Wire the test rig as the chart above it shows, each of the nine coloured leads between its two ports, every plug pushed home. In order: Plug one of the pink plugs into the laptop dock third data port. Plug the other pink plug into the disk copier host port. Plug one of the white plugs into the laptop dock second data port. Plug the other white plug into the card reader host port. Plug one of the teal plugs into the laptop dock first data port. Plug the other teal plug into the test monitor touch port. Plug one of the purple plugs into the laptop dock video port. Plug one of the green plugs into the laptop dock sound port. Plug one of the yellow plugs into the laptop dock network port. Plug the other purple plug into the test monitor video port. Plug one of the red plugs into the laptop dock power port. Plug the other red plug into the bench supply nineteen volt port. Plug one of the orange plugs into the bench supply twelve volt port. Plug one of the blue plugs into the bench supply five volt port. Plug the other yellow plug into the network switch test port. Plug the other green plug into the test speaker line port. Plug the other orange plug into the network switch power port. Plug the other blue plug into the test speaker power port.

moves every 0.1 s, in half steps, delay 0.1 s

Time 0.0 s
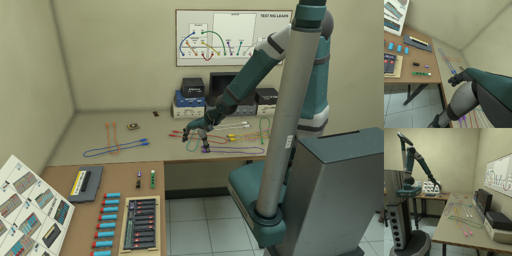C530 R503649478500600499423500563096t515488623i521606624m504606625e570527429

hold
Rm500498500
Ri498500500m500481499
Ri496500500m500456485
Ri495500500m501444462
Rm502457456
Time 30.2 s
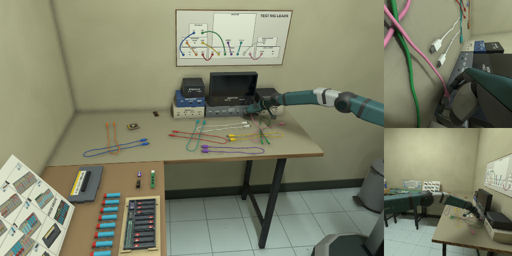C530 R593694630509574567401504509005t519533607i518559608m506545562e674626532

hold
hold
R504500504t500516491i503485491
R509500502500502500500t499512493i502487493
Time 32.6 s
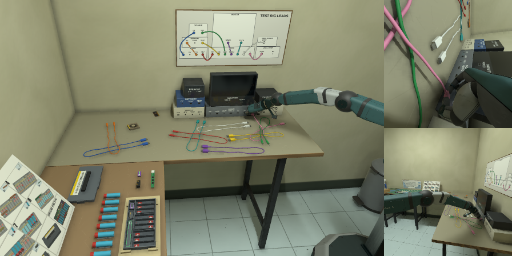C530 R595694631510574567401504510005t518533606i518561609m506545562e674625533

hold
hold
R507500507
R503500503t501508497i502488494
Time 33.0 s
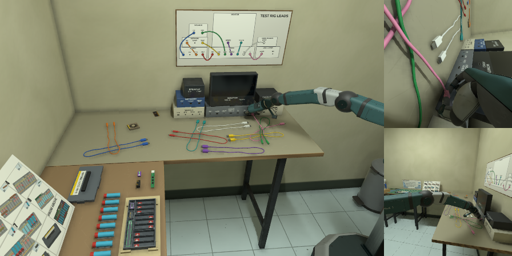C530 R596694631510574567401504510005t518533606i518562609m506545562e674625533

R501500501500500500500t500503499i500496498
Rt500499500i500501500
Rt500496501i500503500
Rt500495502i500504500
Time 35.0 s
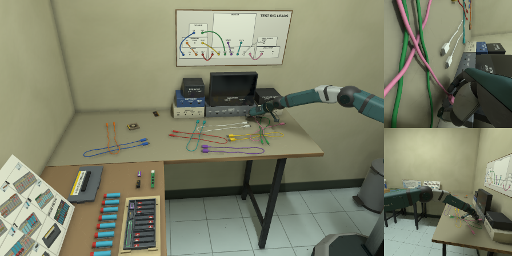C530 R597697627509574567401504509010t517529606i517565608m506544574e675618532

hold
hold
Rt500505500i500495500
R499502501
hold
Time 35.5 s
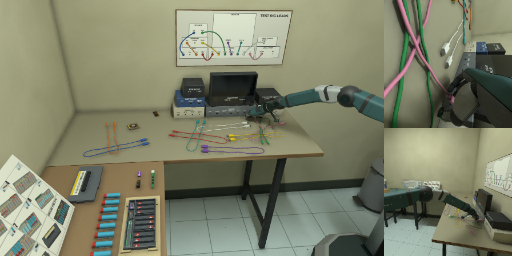C530 R598697627510574567401504509009t517530606i518565608m506544574e675618532

Ri500495500
hold
Rt500501500i500497500
Rt500502500
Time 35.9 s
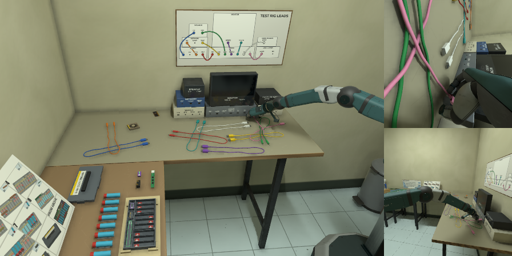C530 R597698627510574567401504509002t517534606i518559608m506544574e674619532

Rt501500499i501497499
Rt500501500i500499500
Rt500501499i500497499
R500498500t500501500i500501500
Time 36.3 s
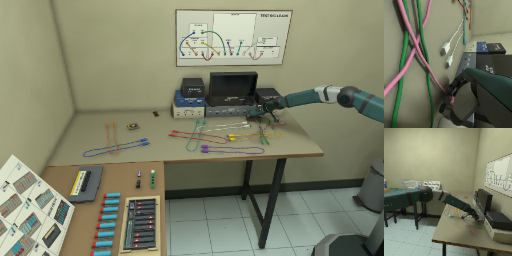C530 R597698627510574567401504509000t518535606i519556608m506544574e674618532

R497494500t500501500i500501500
R496488502
R495488506
R495490509
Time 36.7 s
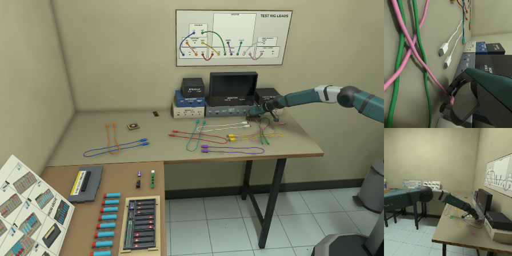C530 R597696627510574567401504509000t518536606i519557607m506544574e674618532

R498496511
R501498514500502500500t500500501i499501502
R502500515i499501501
R504500517t500502499i500499501m500500499
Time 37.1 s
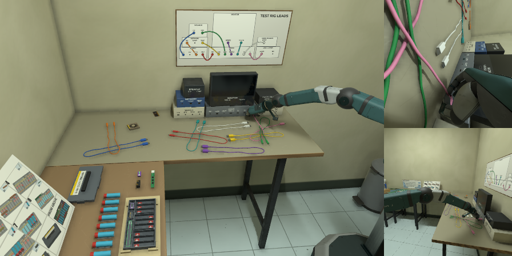C530 R596695628510574567401505509000t518536606i519556606m506544574e674620532

R507500517t500504498i500498500m500500497
Ri500499501
Rm500500497
Rt501503498m500500497
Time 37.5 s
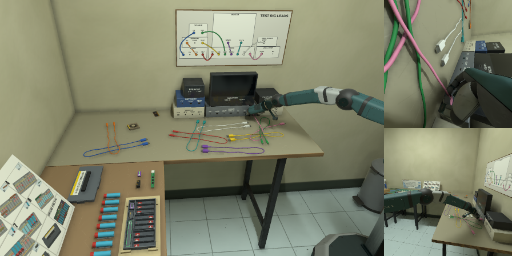C530 R596695629510574567401505510000t517536607i519555606m506544571e674622532

Ri500500501m500500497
R503500505m500500497
R503500500t500502499
R501500499t500500499i499502502m500500501
Rt500495501i499507502m500500504
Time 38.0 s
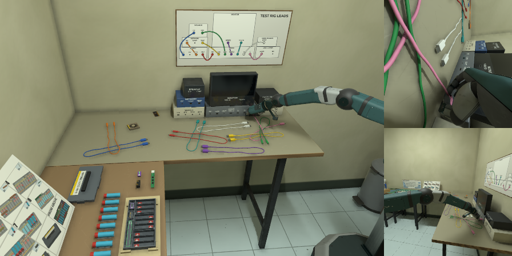C530 R596695629510574567401505510000t518536606i519556606m506544568e674621532

Rt500492501i498509501m500500506
Rt500492502i498509501m500500502
Rt500496500i498508501m500500503
Ri499506502
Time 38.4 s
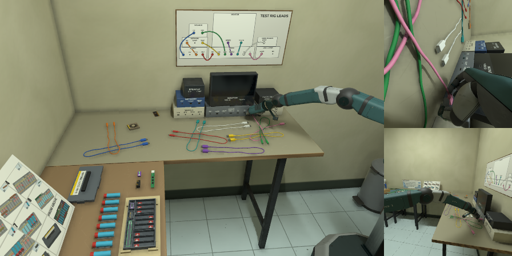C530 R596695629510574567401504510008t518530607i518562606m507544572e674621532

Ri499505502
R500498500500500500500i500502501
R497482492i500498500
R495462482499500501500t499495500i500502500
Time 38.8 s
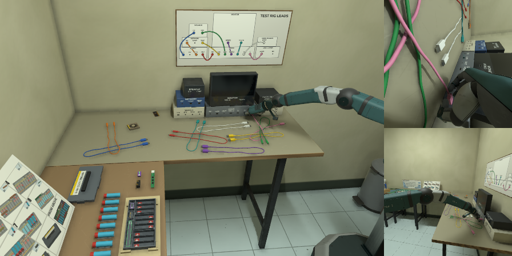C530 R596695629510574567401504510012t518529607i517568608m506544574e674621532

R503448463492504503500
R515440441485508505500
R524436425479512508500
R529436416477516511500
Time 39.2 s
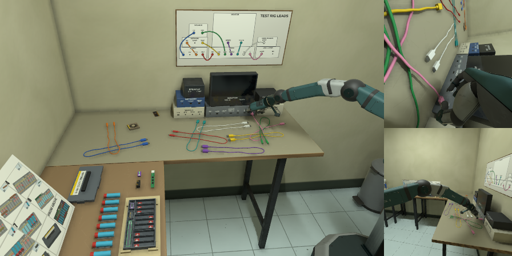C530 R597686622509577563401502512018t517524607i517570608m506544574e675607529

R531438413475518510500
R529440416475516507500
R525450429478514507500
R521464446483512504500
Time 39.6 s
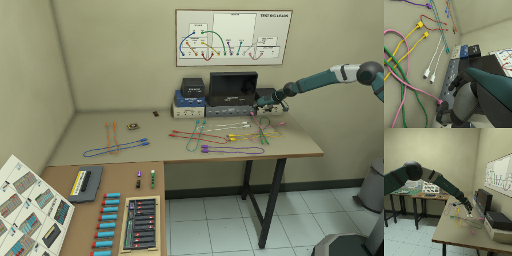C530 R602674604509587549403498522018t517524607i517570608m506544574e681585519

R511480470490508502500
hold
hold
R500502500499500499500
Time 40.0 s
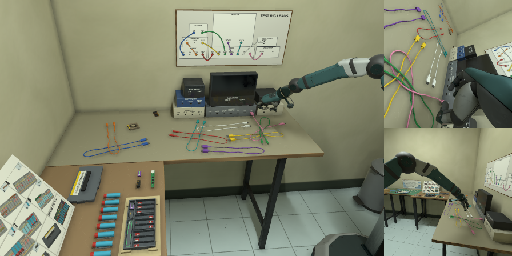C530 R605669596509590542404497528018t517524607i517570608m506544574e684578515

hold
hold
R519500509488518508500t500502500i500499500
R541502520476540519500t500503499i500497499
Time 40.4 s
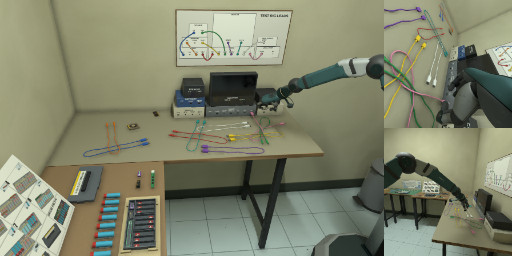C530 R605669596510591541404498528018t517524607i517570608m506544574e684578515

R566502531464560529500i500496500
R580506536457574534500t500503499i500497499m500500499
R593514542457580534500t500501500i500499500m499500500
R603530546462576531500t500501500i500497499m500500499
